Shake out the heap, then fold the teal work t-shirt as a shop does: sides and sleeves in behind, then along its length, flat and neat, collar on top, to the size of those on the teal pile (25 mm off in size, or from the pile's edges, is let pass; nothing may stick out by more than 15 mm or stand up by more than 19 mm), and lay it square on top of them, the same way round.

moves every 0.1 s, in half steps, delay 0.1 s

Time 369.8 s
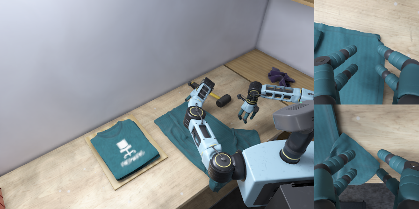C545 R619767485500600501583500556034t518475631i519525631m481525631r481475631e685704446 L543769530467587537569495572030t519523631i519477631m481477631r481523631e535711438

R524506480499526498500 L509510509511506504500
R524508480500526500500 L509512509511504504500i500499500m500499500
R522508481500524500500 L509512509510504502500
R523508478500524500500t500499500i500501500m500501500r500499500 L509512509510504502500t500501500m500499500r500501500
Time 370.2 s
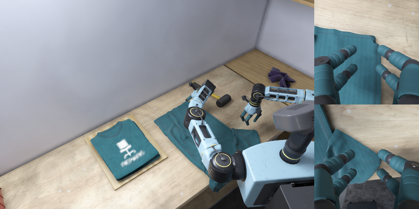C545 R623768481500600501590500543035t518474631i519526631m481526631r481474631e689704445 L544771532466584543571493570032t519524631i519476632m481476631r481524631e535713438

R523508478500526500500 L509510509510504502500
R523510478500526500500 L509512509510504502500i500499500m500499500r500501500
R522512481500526500500 L507512510510504502500
R522514481497526499500 L507512510510506502500t500501500m500499500r500501500
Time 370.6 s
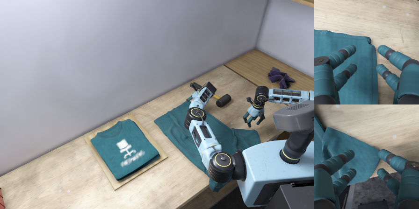C545 R627769478500600501596500529037t518473631i519526631m481526631r481474631e694704444 L546774535467581548573490568034t519525631i519475632m481475631r481525631e535714438

R522520481499526498500 L507510510511506504500
R521524479500526500500 L509510509510506502500i500499500m500499500r500501500
R522532481500524500500 L509510509510504502500
R520536482500524500500 L509512509510504502500
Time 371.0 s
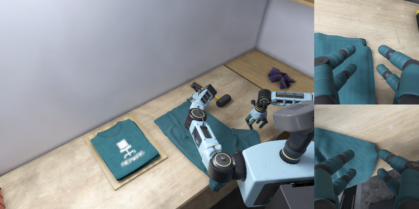C545 R630773475500600500599500515037t518473631i519526631m481526631r481474631e698705442 L547776537467578553575487565035t519526631i519475632m481474631r481526631e536716438

R518536483500522500500 L508510507510504502500
R513530485500518500500 L505508506t500501500
R510520489500512500500 L503504503505502502500
R506514493500508500500 L501502502
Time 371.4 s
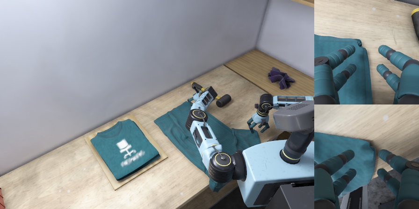C545 R633779473500600500600500503037t518473631i519526631m481526631r481474631e701707441 L548777539467575557576485563036t519526631i519474632m481474631r481526631e537717438

L502500499
hold
R501500497
L500498496502500499500
hold
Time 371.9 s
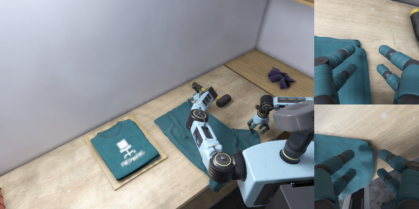C545 R634780472500600500600500500037t518473631i519526631m481526631r481474631e701708441 L549778539467574558576485563036t519527631i519474632m481474631r481526631e538718438

hold
hold
hold
L499498498
L497500499
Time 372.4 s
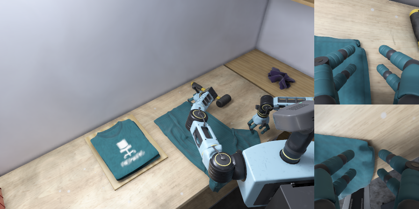C545 R634780472500600500600500500037t518473631i519526631m481526631r481474631e701708441 L549778539467574559576484563036t519527631i519474632m481474631r481526631e537717438

R499498498
hold
hold
R499500498 L500498496
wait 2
R501502497 L498500496
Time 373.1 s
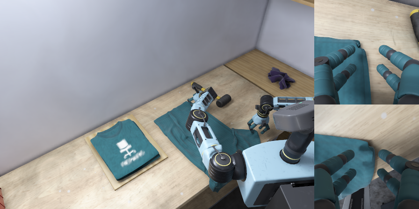C545 R634780472500600500600500500037t518473631i519526631m481526631r481474631e701708441 L548778539467574559576484563036t519527631i519474632m481474631r481526631e538718438

R501504497 L499504498
R501512497 L501512497
R504518498 L503518497
R504524498 L503522497
